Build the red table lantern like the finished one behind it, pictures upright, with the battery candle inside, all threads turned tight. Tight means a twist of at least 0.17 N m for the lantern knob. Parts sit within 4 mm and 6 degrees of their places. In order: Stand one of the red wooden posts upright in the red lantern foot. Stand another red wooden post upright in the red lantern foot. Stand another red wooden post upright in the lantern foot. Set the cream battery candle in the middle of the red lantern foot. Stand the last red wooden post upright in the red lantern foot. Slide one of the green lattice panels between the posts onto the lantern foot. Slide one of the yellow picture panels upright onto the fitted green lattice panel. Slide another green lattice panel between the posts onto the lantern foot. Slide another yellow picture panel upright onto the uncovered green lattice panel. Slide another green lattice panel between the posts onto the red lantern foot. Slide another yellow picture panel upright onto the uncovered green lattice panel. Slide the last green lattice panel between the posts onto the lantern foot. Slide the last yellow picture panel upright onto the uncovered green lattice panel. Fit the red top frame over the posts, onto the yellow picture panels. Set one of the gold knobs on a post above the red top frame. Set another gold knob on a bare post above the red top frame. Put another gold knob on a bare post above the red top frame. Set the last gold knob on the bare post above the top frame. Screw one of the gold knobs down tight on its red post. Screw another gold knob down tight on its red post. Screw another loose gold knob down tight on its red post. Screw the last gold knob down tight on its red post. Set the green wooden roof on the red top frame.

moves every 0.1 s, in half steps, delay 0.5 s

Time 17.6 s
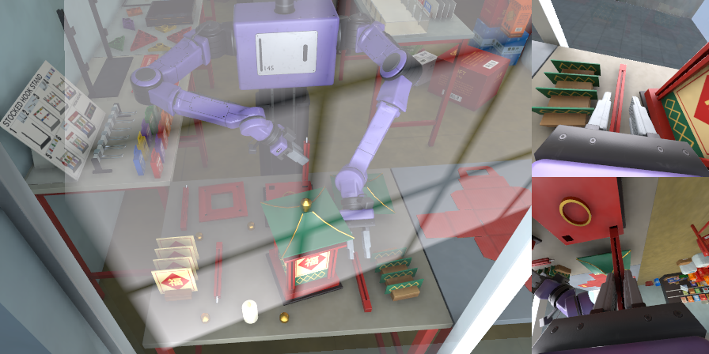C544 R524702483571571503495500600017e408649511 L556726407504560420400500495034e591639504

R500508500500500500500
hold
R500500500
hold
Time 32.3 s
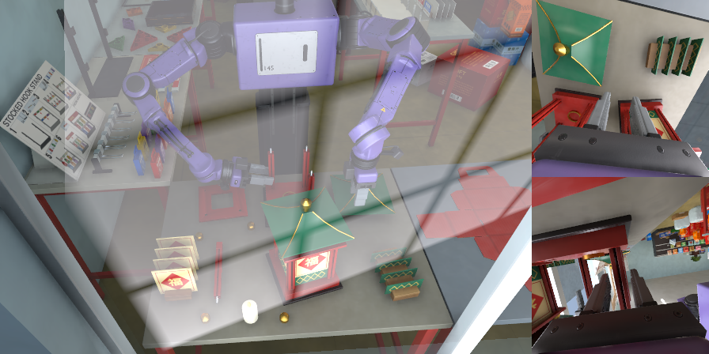C544 R499718482597525505495500600036e393664531 L556697436500600500505500400036e592618508

R450480474499500518500e486474512
R466480454499500535500
R475478434497498550500
R476474416497498564500
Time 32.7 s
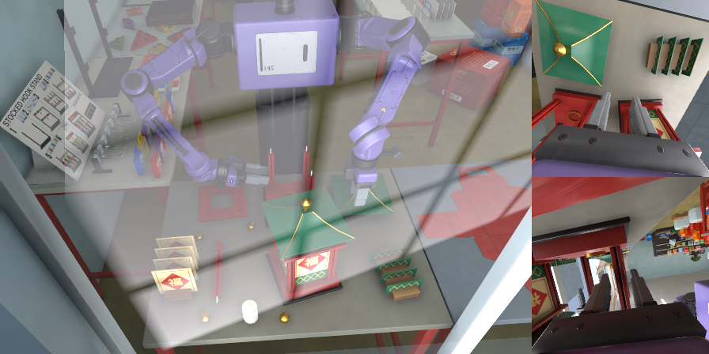C544 R494717482597526505495500600036e391663533 L556697436500600500505500400036e592618508

R474472406496500571500
R470468399496502576500
R468466397495502578500
R465464397495502578500
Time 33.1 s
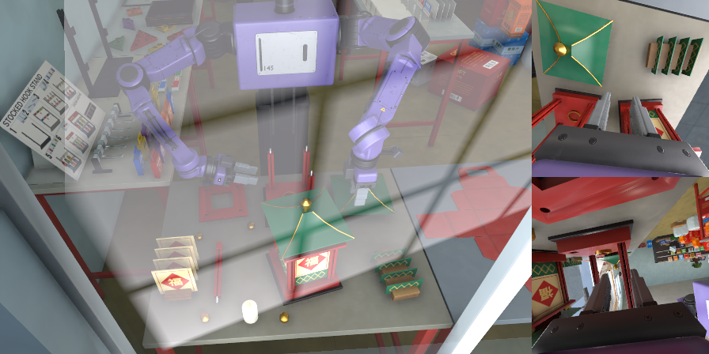C544 R486714477593536505495500600036e388658535 L556697436500600500505500400036e592618508

R465464397495500578500e583424419
R464462399496500579500e597426422
R464460399496500579500e612434424
R467460405496502574500
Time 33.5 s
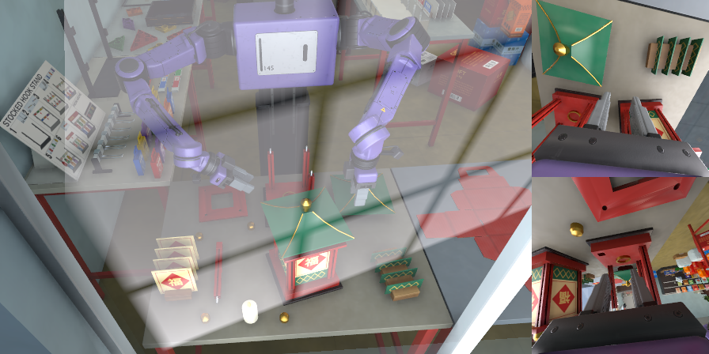C544 R482709463574567505494500600036e392649527 L556697436500600500505500400036e592618508

R470462413494500567500
R477468434497500552500
R483478454498500537500
R491488475499500521500
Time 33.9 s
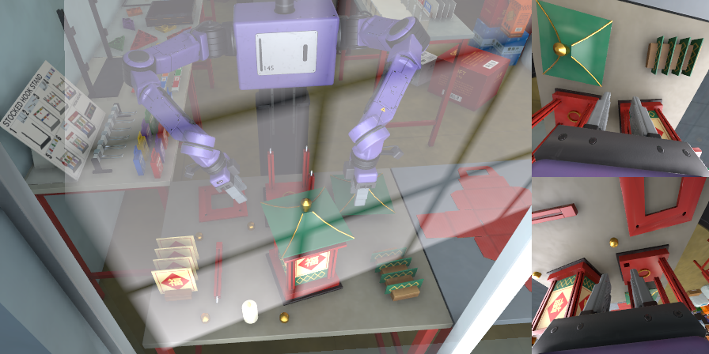C544 R476704447540591503494500600036e404637514 L556697436500600500505500400036e592618508

hold
hold
hold
hold
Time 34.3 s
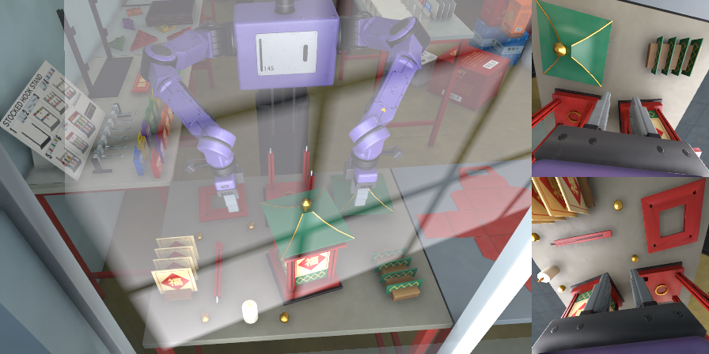C544 R472698434507600500494500600036e422629504 L556697436500600500505500400036e592619508

hold
hold
R500500503
R499500504 L500500503 B501500500
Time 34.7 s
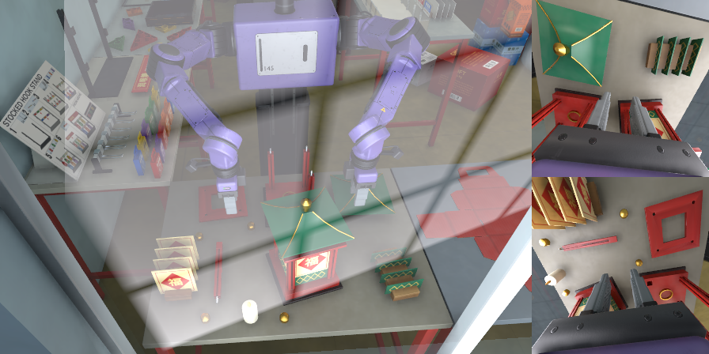C544 R471697432500600500494500600036e427627502 L556697436500600500505500400036e592619508

R499500507 L500500506 B503500500
R499500510 L499500510 B505500500
R500500514 L499500513 B506500500
R500500517 L499500516 B507500500
R500500520 L499498521 B508500500
R501500525 L499498524 B510500500
R499500527 L499500527 B511500500
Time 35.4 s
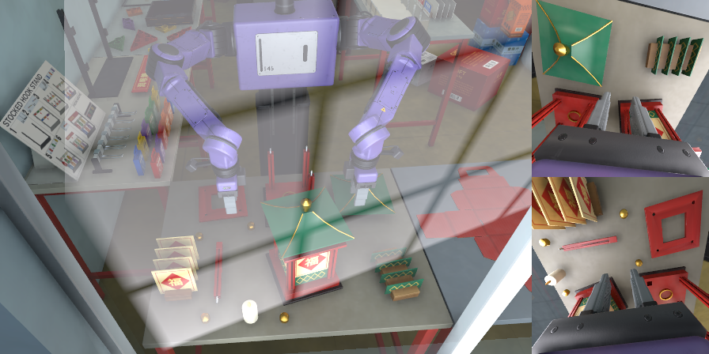C544 R471697432500600500494500600036e427627502 L556697436500600500505500400036e593618508

R499500530 L499500530 B513500500
R499500533 L499500533 B514500500
R499500535e473496513 L498500537 B515500500
R499500538 L499500538 B515500500
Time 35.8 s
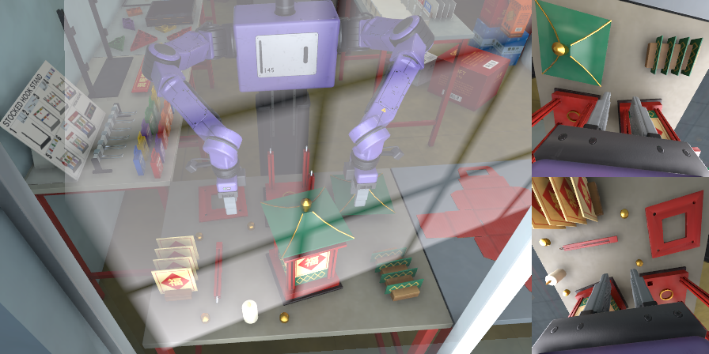C544 R471697431500600500494500600036e425626500 L556697436500600500505500400036e594617506

R498500540 L498500540 B516500500
R498500542 L498500542e523486516 B517500500
R498500542 L497500544 B517500500
R498500545 L498500545 B517500500
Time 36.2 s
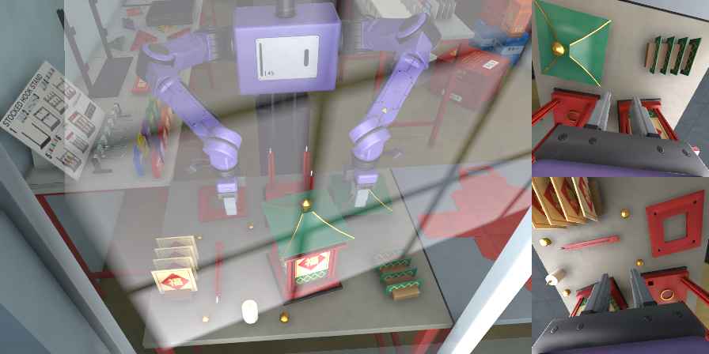C544 R471697431500600500494500600036e422625497 L556697435500600500505500400036e597614503

R498498545 L498498545 B518500500
R498498548 L500498547 B519500500
R500500547 L498500545 B518500500
R498500545 L498502545 B518500500
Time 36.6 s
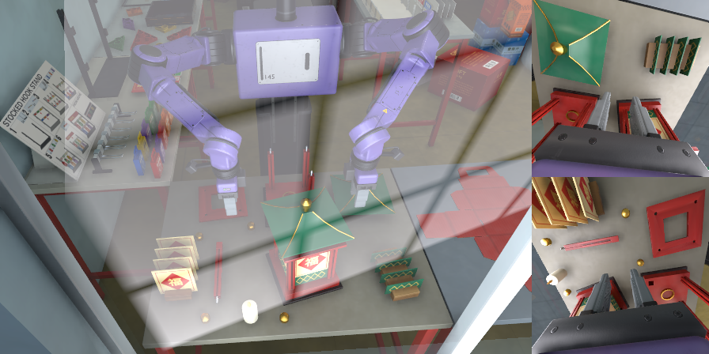C544 R471697431500600499494501600036e418624493 L556697435500600500505500400036e600611499

R500500547e474500519 L498500545 B518500500
R498498545 L498498545 B518500500
R500500544 L500500544 B517500500
R498500542 L498500542e517490517 B516500499
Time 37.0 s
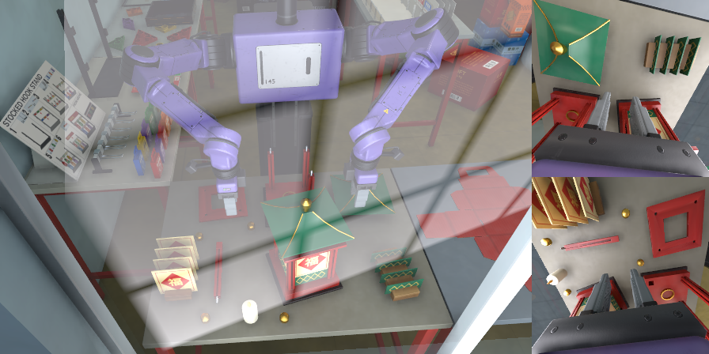C544 R471697430500600499494501600036e414622489 L556697435500600500505500400036e604608495

R499500541 L499500541e517492517 B516500499
R498500540 L498500540 B515500500
R498500537 L498500537 B514500500
R498500534 L498500534 B513500500
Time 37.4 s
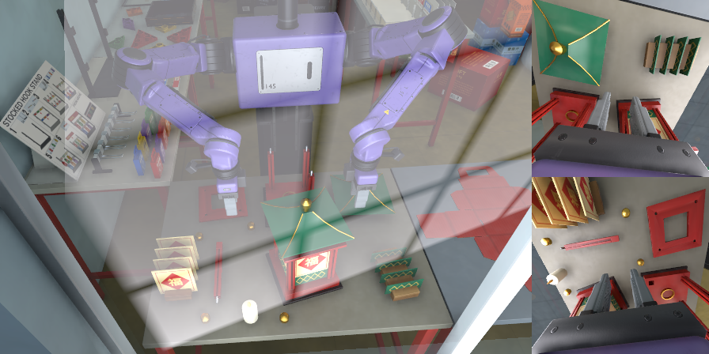C544 R471697430500600500494500600036e410621485 L556697434500600500505500400036e606606491

R499500533 L499498533 B512500500
R501500528 L499498530 B510500500
R501500525 L501498525 B509500500
R500498523 L500500523 B508500500
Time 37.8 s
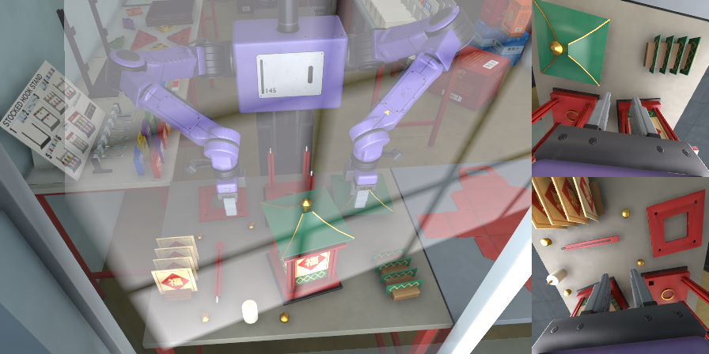C544 R471697430500600500494500600036e407620481 L556697434500600500505500400036e609604487

R499498518 L499500518 B507500500
R499500513 L499500513 B505500500
R499500510 L499500510 B503500500
B502500500
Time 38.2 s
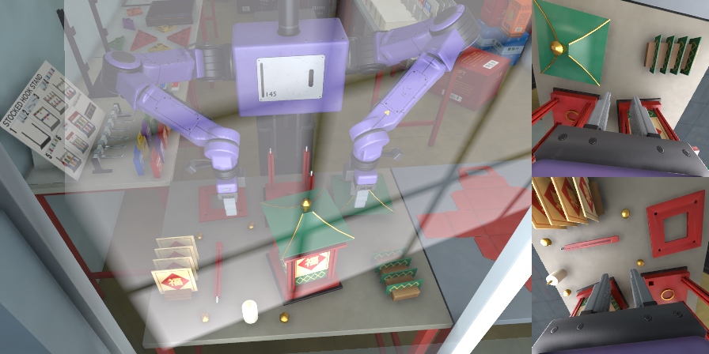C544 R471697431500600500494500600036e405620479 L556697435500600500505500400036e611602485

R500498506 L500500506
hold
hold
hold
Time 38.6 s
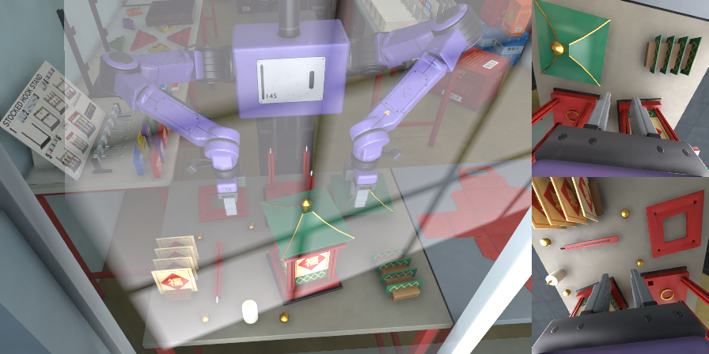C544 R471697431500600500494500600036e404620477 L556697435500600500505500400036e611601483

R503504489499504499500
R505508472497510497500
R510518443496520493500
R515526415494532492520
R520534386493542487500e544524454
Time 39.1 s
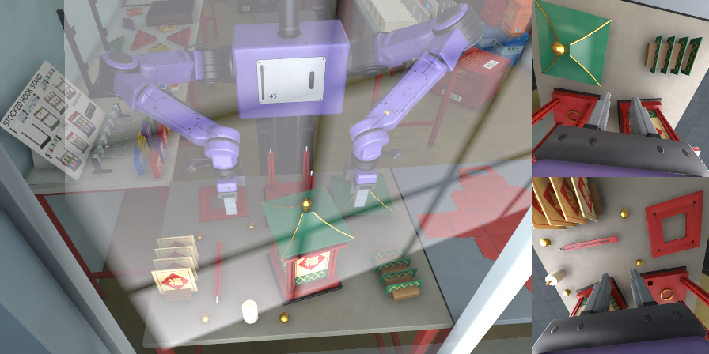C544 R471697431500600500494500600036e404619477 L556697435500600500505500400036e612601483

R524538365491548486500e554532446
R527542354491552483500e560544444
R528544349491554480500
R528546349492554479500
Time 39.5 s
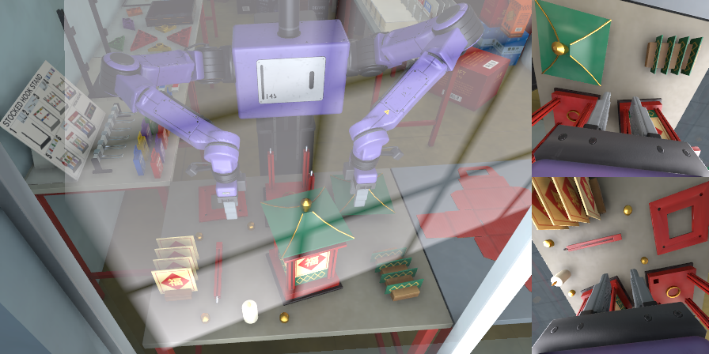C544 R472698426502600498500502600036e405620476 L556697435500600500505500400036e612601483

R526544351492554479500
R524542359494550480500
R523538375495544482500
R518536406495534485500
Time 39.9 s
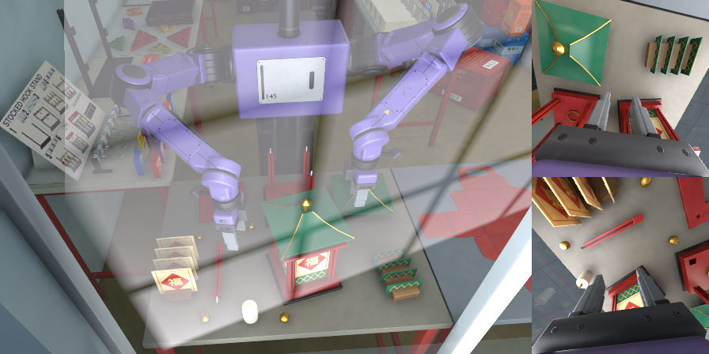C544 R475704406508599494525504597056e413624468 L556697435500600500505500400036e612601483

R511534439496522490500
R505528469497512494500
R503522486
hold
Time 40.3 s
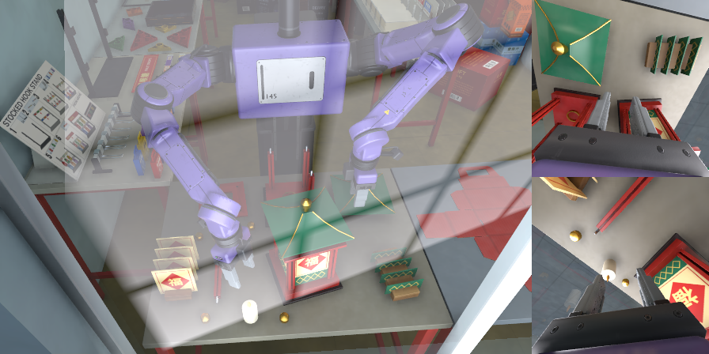C544 R479711384516598488552502586056e426632459 L556697435500600500505500400036e612601483

R501506499
hold
hold
hold
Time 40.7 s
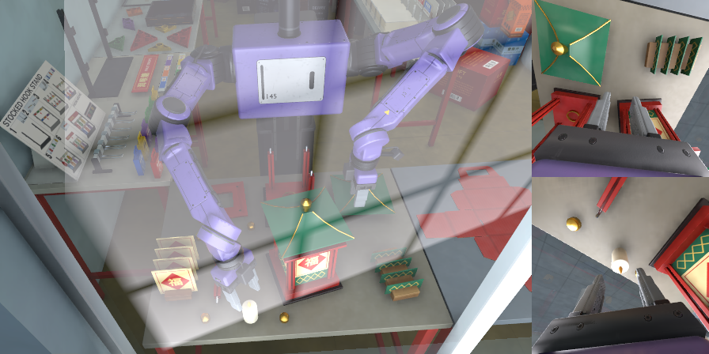C544 R481716374520597485562500579056e436639455 L556697435500600500505500400036e612601483

hold
hold
R503512500 L510508493
R506528500e504520498 L524518484500496497500e501506496
R508554500e513536498 L549536466500494494500e505522486
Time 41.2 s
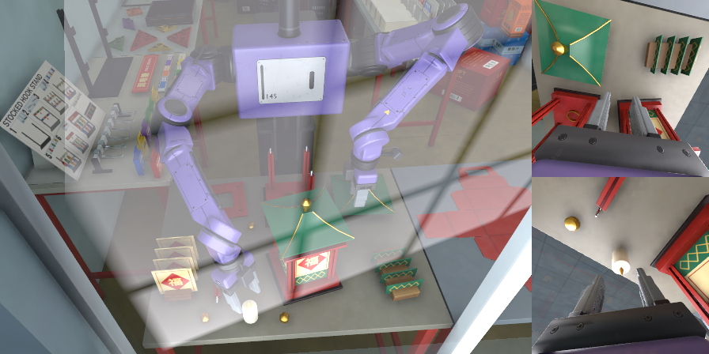C544 R481718373520597484562500578056e437641455 L556697435500600500505500400036e612601483

R506574500e518548498 L572554448501490490484e507532479
R504574498 L595572430503488489500e506548470
R501564499 L609582421501486487500e505556466
R503538500 L610584420501486487500
R500518500497502500460 L602578428498486487500
R501506501497502500460 L578568447498490490500
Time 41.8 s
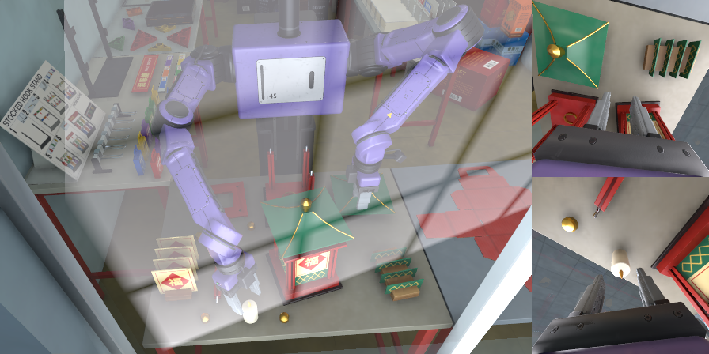C544 R482721373520597484562500578056e437643455 L558699433501600500506500400036e612602482

R499502501499500501463 L552554466498492493500
R499502501500500500500 L526540481
L511528491
hold
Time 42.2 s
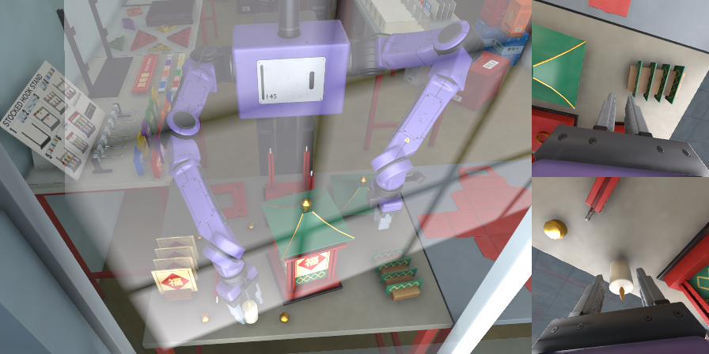C544 R482731373520597484562500578056e441650455 L574711422507600502513501401020e613610477

R499500501
R499490501
R499478501
R496468513500496500500
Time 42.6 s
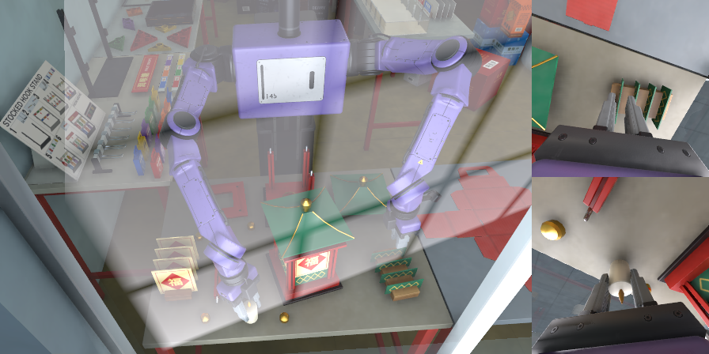C544 R483732373520597483562501578036e440650455 L584720415511599502518501402020e612617473

R495464531501490501500
R489468567503480503500
R482474599502472504500
R476480629502464504500e389448541
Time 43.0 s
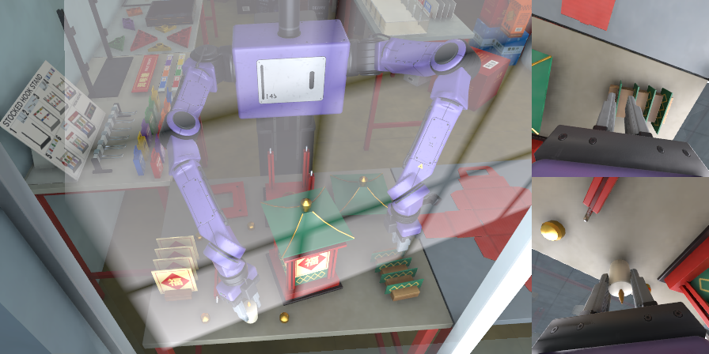C544 R483732373520597483563500578036e440650455 L584723415511599502518500402020e611618472

R473482646502458504500
R475484656503456503500
R481482659502454504500
R491482663502454504500e418470560 L500500500
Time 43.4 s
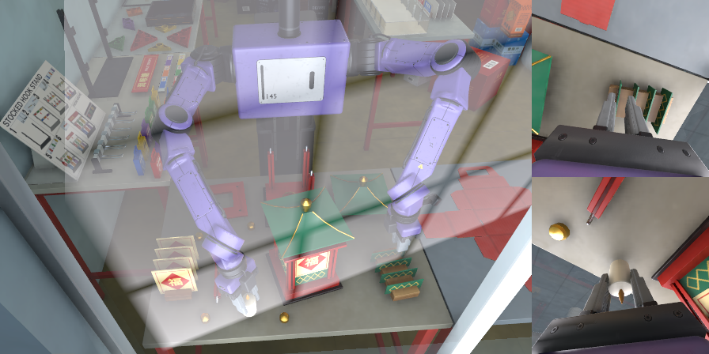C544 R482727377520597484559501581036e435644456 L584723415511599502518500402020e611618472

R505480660502452504500e429478557
R529478655503452503500e453484541
R551476646504450501500e475486523
R576478634506450500500
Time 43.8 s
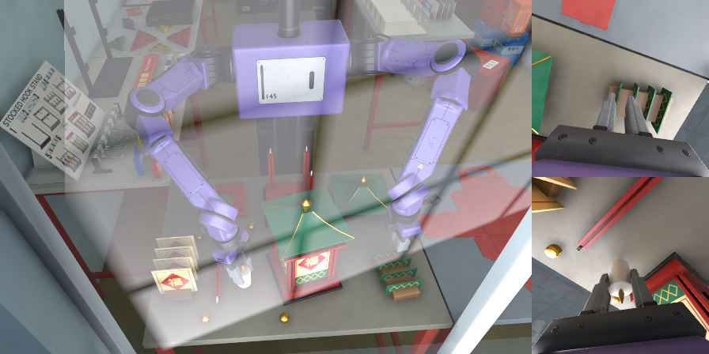C544 R478724397520597488542502591036e417636463 L584723415511599502518500402020e611618472

R595478624506450500500
R604480617506448500500
R609482615506444497500
R606486615504442496500e563498458
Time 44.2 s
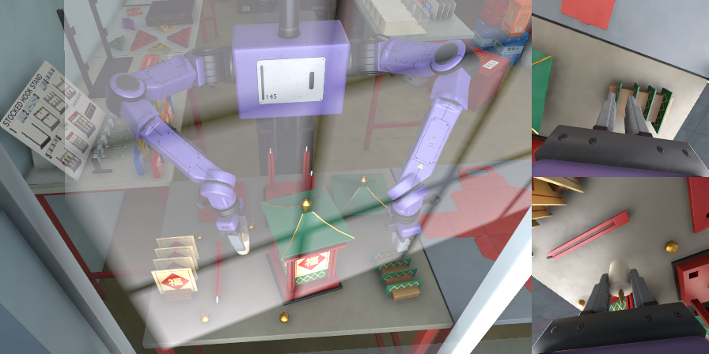C544 R478721422521598493518503598036e406631471 L584723415511599502518500402020e611618472

R599490614503440494500
R587496606501444493500
R573500592501450493500
R552510567503464494500
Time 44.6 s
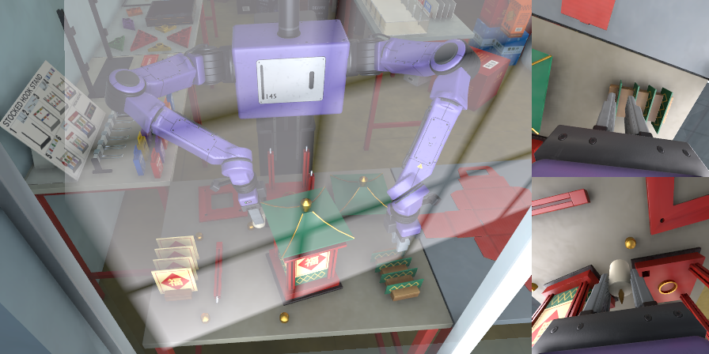C544 R490718442521598501492501600036e408628470 L584723415511599502518500402020e611618472

R533516543501476496500
R516520521
R506518508
hold
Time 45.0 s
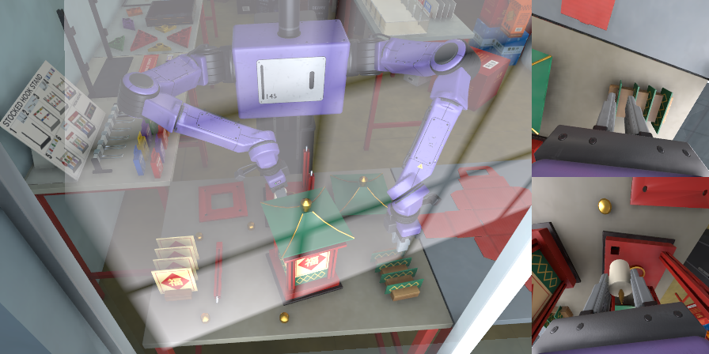C544 R506716460521597510461499592036e418628463 L584723415511599502518500402020e611618472

R500506500
hold
hold
hold
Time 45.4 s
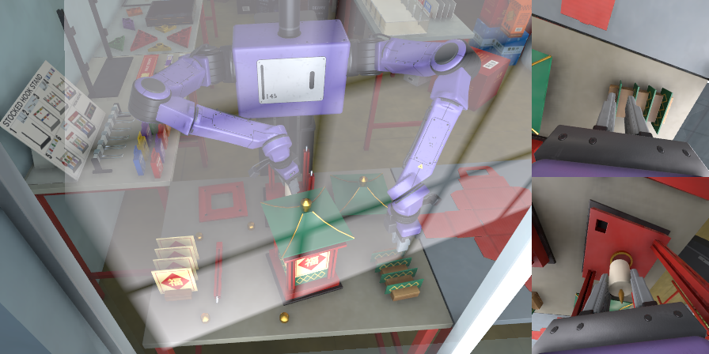C544 R513718468522597514446500584036e425629460 L584723415511599502518500402020e611618472

hold
hold
R496502502
R493504504e489508503
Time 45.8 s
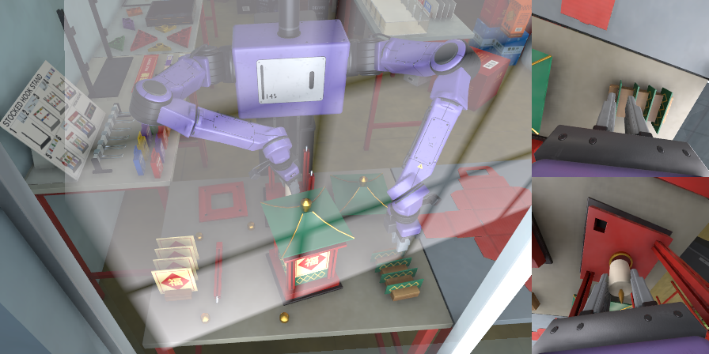C544 R513720469522597514446500584036e425630460 L584723415511599502518500402020e611618472

R493506504
R494508503
R496510502
R499512501
R500514500
R500512500
R500510500
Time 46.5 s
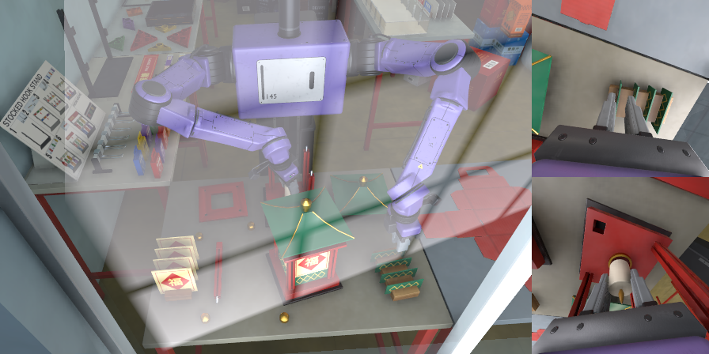C544 R513720469522597514446500584036e424631460 L584723415511599502518500402020e611618472

hold
hold
hold
hold
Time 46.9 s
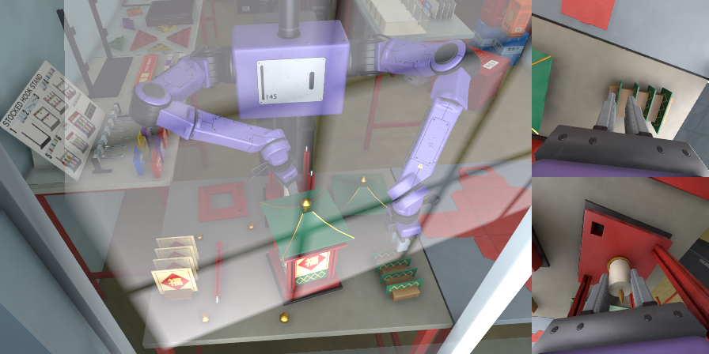C544 R512722469522597514446500584036e424632460 L584723415511599502518500402020e611618472

R500502500
R500504500
hold
R500502500500500500518
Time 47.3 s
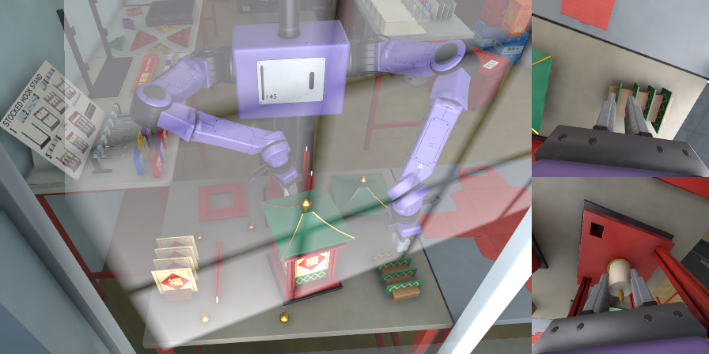C544 R512723469522597514446500584036e425633460 L584723415511599502518500402020e611618472

hold
hold
hold
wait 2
R500498500
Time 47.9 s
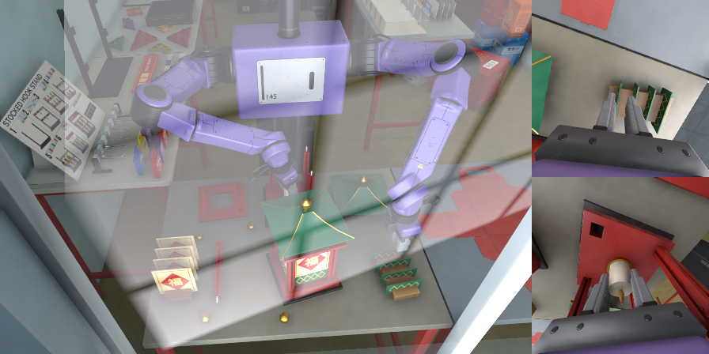C544 R512723469522597514446500584045e425633459 L584723415511599502518500402020e611618472

R500488500
R500472500
R500446500
R500424500e483460515
R500402500e478450520
R500388500e476444525
R498370496501504501500e477436530
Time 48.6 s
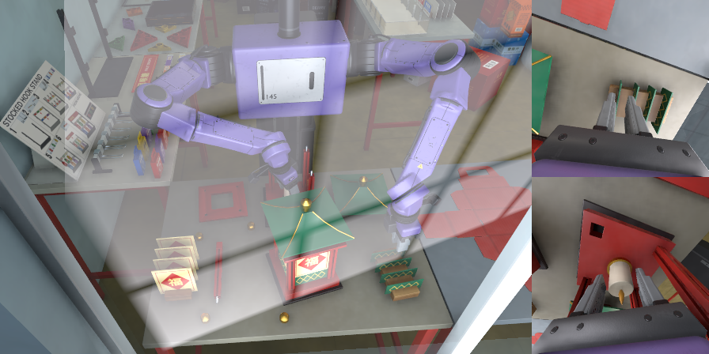C544 R512723469522597514446500584054e425633459 L584723415511599502518500402020e611618472

R496358490503508503500e477432536
R491364480504518504500e477436539
R484384471507526507500
R474430455511540508500
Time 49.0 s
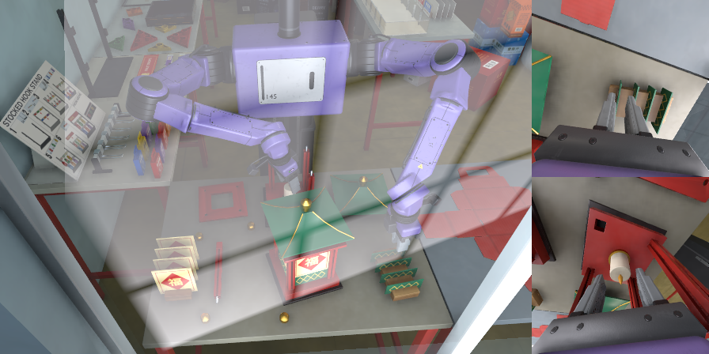C544 R512713469522597514446500584054e423627461 L584723415511599502518500402020e611618472

R463476440516554512500
R449518426517568514500
R436544419519576518480e483508506
R422548417519582518500e476510510
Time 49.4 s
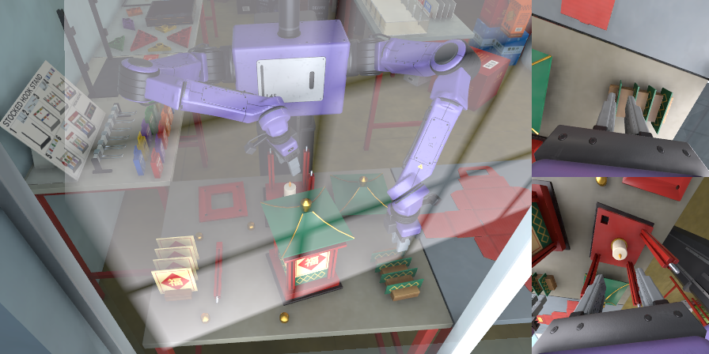C544 R512693468522597514449499586054e419617467 L584723415511599502518500402020e611618472

R415544418517584519500e475510512
R408534420517586519500
R406530421517588519500
R409534421517588519500
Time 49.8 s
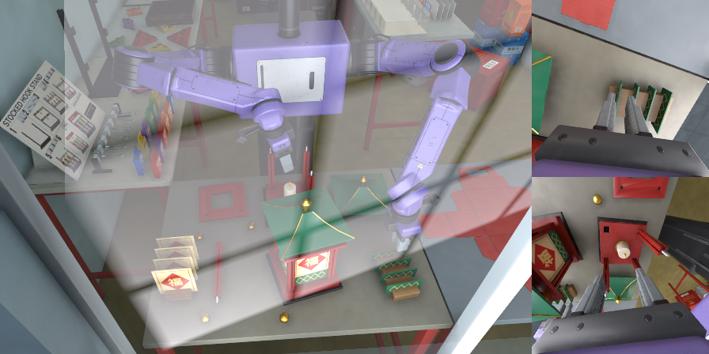C544 R507685460520597515473491596054e416612471 L584723415511599502518500402020e611618472

R413542420516588521500e496504502
R420554418515588522500e508508489
R423564418515586525500e522512477
R426572421515582528500e535516467
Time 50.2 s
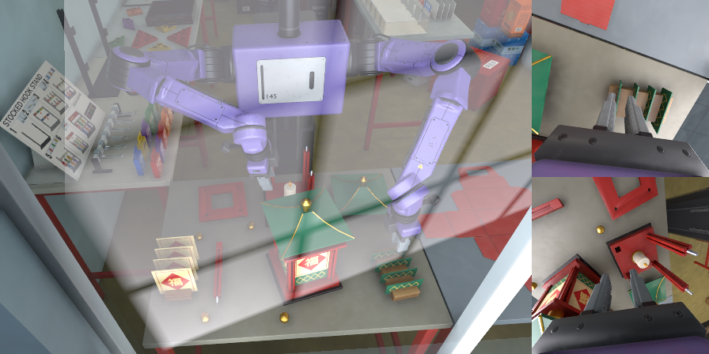C544 R494692447518597517518480596034e412614472 L584723415511599502518500402020e611618472

R428578422515578531500
R429582424515574534500
R429586427513570535500
R436586436511560532500
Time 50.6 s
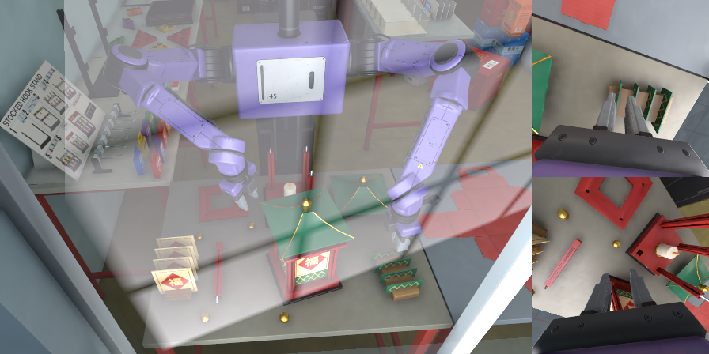C544 R481698434516597518563476574034e411614473 L584723415511599502518500402020e611618472

R446582446508550527500
R462570464503534520500
R478556479502520513500e522542480
R491540492e512530487
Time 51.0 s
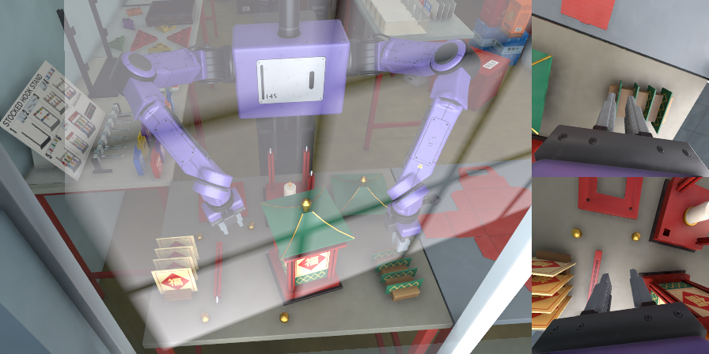C544 R469710422509597521591484538034e417617468 L584723415511599502518500402020e611618472

R497526497
hold
R500506500
hold
